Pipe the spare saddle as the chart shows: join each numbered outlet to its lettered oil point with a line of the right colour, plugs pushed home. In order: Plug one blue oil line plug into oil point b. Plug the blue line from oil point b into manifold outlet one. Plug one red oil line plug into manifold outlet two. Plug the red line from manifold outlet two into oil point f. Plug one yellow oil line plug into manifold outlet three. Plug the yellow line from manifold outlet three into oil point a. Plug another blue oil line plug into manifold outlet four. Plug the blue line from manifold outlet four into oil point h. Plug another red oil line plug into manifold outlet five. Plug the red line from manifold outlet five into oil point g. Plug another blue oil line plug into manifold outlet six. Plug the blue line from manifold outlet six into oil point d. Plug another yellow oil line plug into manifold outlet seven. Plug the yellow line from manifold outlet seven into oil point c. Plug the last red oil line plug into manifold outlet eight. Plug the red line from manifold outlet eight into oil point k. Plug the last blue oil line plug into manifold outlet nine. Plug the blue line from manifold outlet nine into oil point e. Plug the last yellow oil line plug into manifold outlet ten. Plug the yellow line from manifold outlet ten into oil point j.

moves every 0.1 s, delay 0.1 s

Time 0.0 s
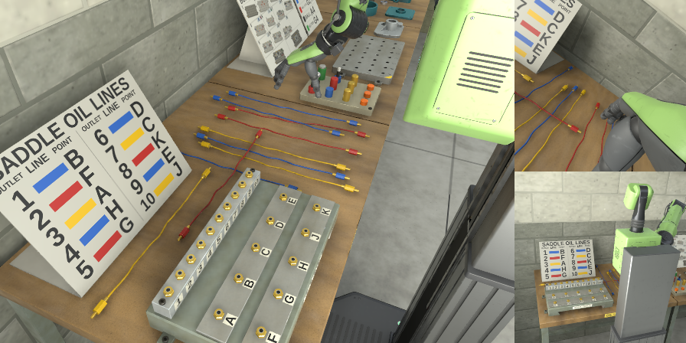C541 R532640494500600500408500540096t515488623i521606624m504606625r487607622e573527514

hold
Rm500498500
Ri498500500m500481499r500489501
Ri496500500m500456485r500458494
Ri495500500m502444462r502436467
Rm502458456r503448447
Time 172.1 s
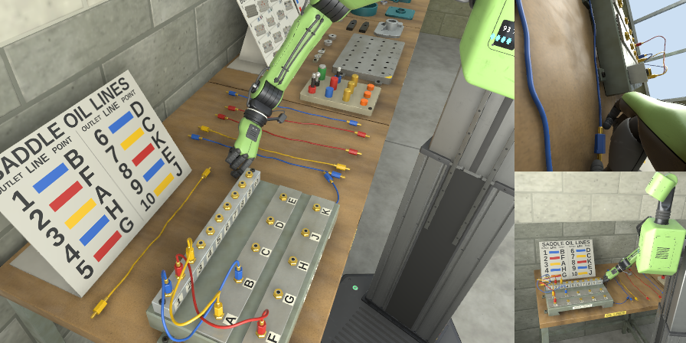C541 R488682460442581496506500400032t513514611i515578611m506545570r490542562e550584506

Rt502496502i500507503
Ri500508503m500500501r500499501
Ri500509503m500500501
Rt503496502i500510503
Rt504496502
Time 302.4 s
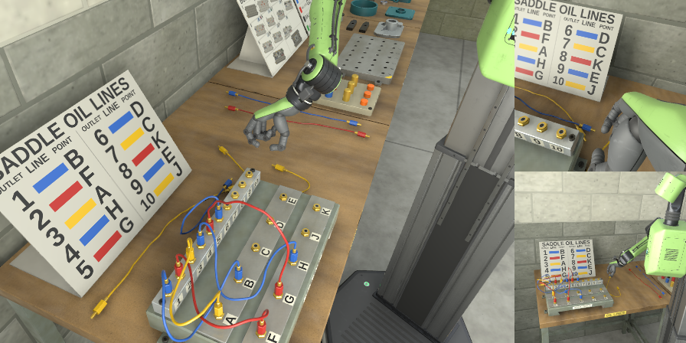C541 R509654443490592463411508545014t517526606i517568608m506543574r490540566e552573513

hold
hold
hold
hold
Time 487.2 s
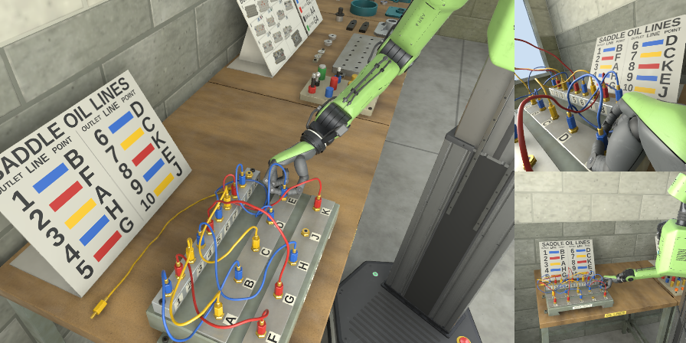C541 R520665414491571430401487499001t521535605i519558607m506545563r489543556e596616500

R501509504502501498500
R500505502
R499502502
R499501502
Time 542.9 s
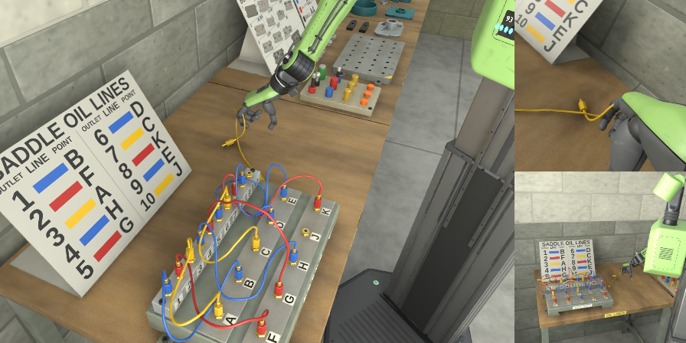C541 R505673496499600495401500516044t504504621i521576615m505550591r488544583e570572526

Rt498488500i501514501m500508508r500507508
Rt498491499i500511501m500509508r500507508
Rt499492498i500508501m499509507r500508508
Rt499493498i500506501m499510507r500509507
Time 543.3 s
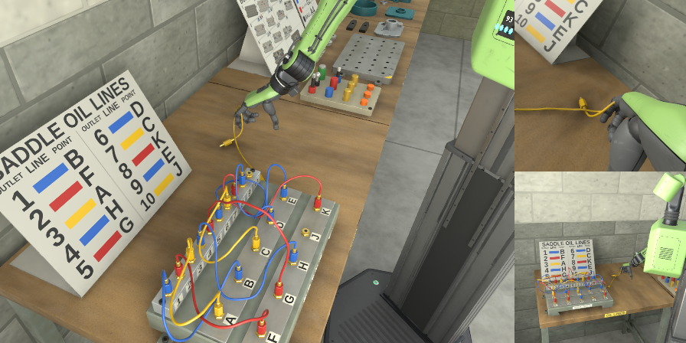C541 R505673496499600495401500516072t501489621i522593617m505560602r488552594e570572526

Rt499494498i500505501m500511506r500509507
Ri500505501m500511506r500510506
Ri500505501m500511505r500511506
Ri500505501m500509504r500511505
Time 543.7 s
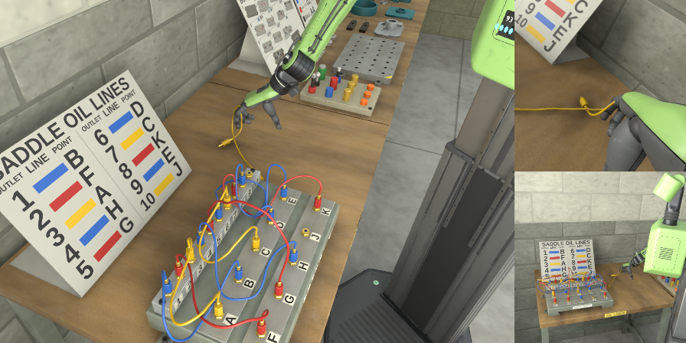C541 R505673496499600495401500516089t500482619i522600619m505573610r488564602e570572526

Ri500505500m500507504r500511504
Ri500505500m500505504r500509504
Ri500505500m500504504r500507503
Ri500504500m500504503r500505503
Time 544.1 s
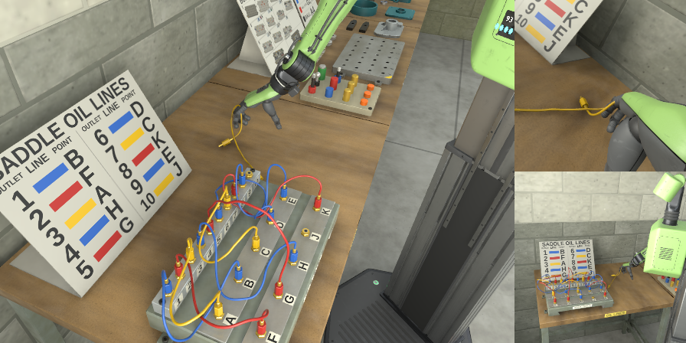C541 R505673496499600495401500516096t500482618i522606619m505582615r488577608e570572526

Ri499495503m500504503r500504503
Ri500502501m500504503r500503503
Ri502515493m500504503r500504503
Ri502515494m500504503r500504503
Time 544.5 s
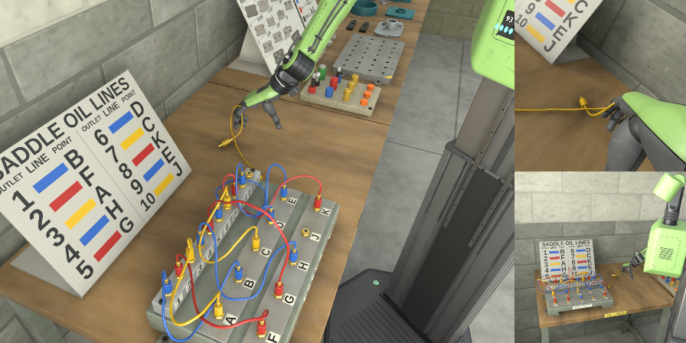C541 R505673496499600495401500516096t500482618i522608621m505586619r488582612e570572526

Ri502515492m500504503r500504503
Ri501510494m500504502r499504502
Ri501509495m500505502r499505502
Rm500505502r500505502
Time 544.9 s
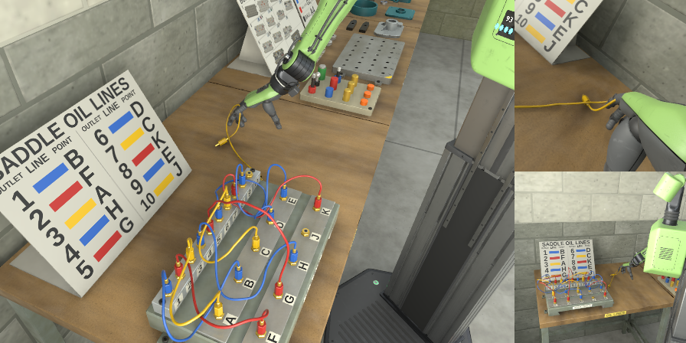C541 R505673496499600495401500516096t500482618i524627611m504592623r488588616e570572526

Ri500504497m500505502r500504502
Ri500504496m500504502r500504502
Ri500504497r500505502
Rr500505501
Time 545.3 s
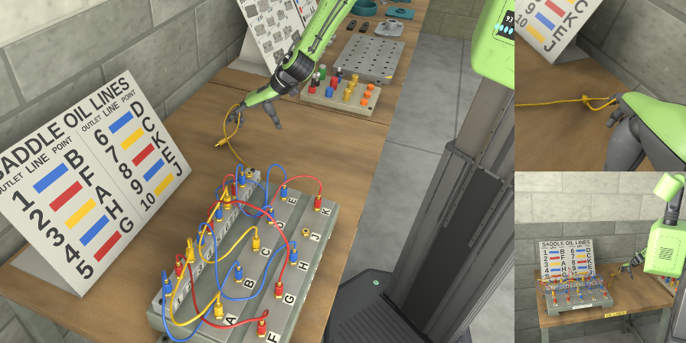C541 R505673496499600495401500516096t500482619i525633607m504598625r488594618e570572526

Rr500505501
Rr500505501
Rr500505501
Rr500505500
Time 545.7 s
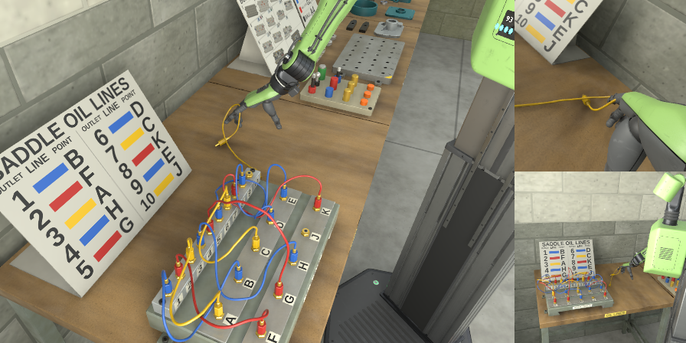C541 R505673496499600495401500516096t500482618i525635606m504599626r488601620e570572526

Rr500505500
Rr500505500
Rr500505500
R506494500504502498500r499505500
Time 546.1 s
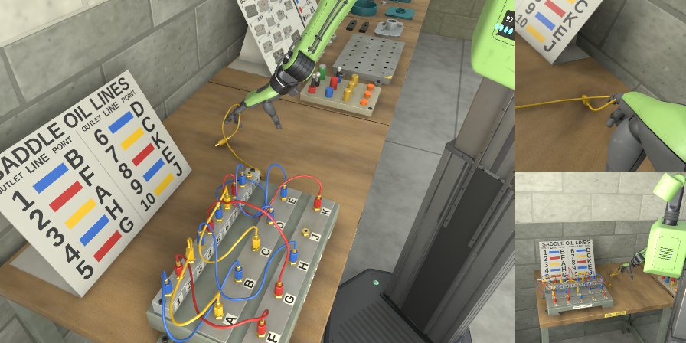C541 R505673496499600495401500516096t500482618i525635606m504599626r487607620e570572526

R515485500509506497500r499505500
R521480499511508497500r499504499
R523480497511507498500
R524481496510506499500
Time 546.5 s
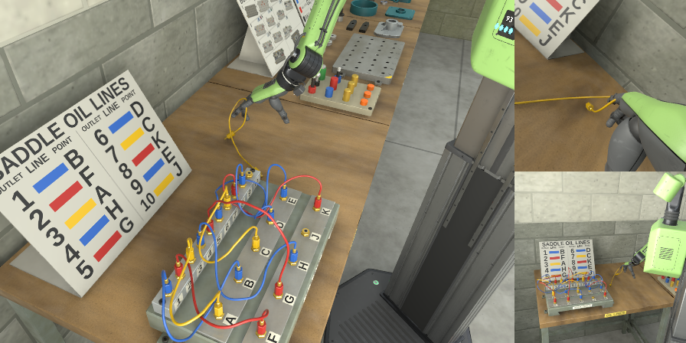C541 R511667496502600507403500524096t500482618i525635606m504599626r486613619e563563526

R523482496509505500500e468476488
R517487497506503500500e474482489
Re487492494
hold
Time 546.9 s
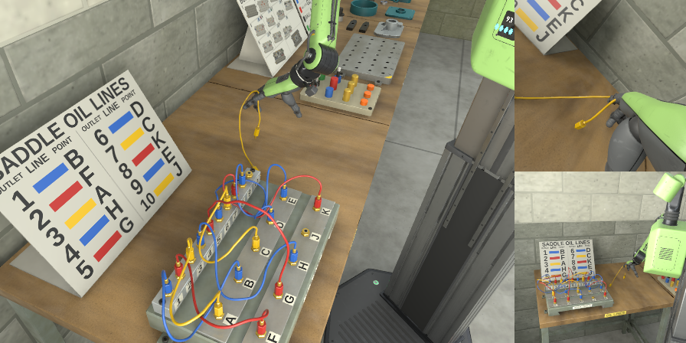C541 R519660494503599517404498529096t500482618i525635606m504599626r486613619e552555522

hold
hold
hold
hold
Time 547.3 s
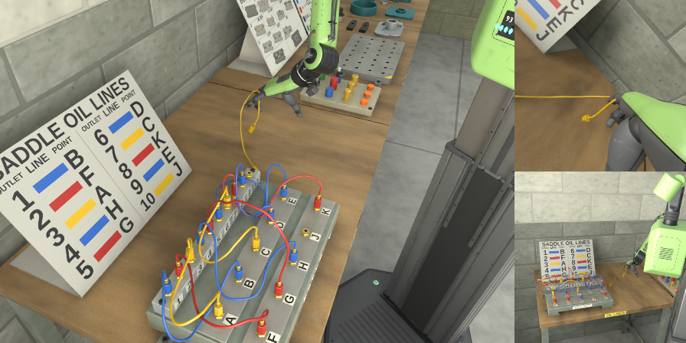C541 R519661495503599517404498529096t500482618i525635606m504599626r486614619e552554522

hold
hold
hold
hold
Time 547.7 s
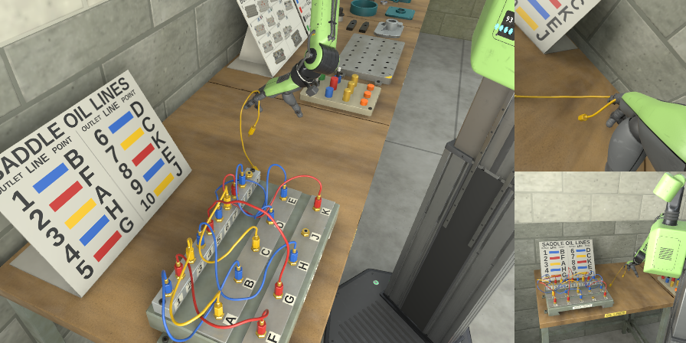C541 R519661495503598517404498529096t500482618i525635606m504599626r486614619e552554522

hold
hold
hold
hold
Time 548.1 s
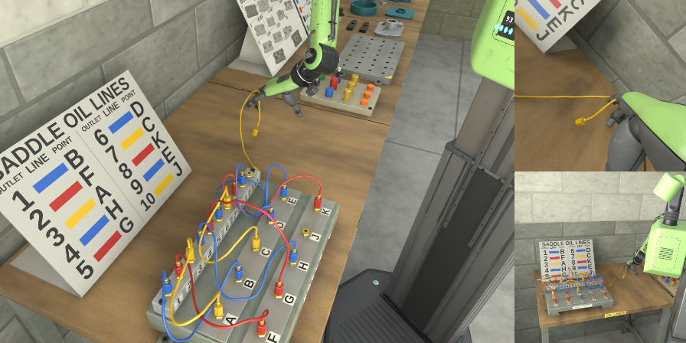C541 R519661495503598517404498529096t500482618i525635606m504599626r486614619e552554522

hold
hold
hold
hold
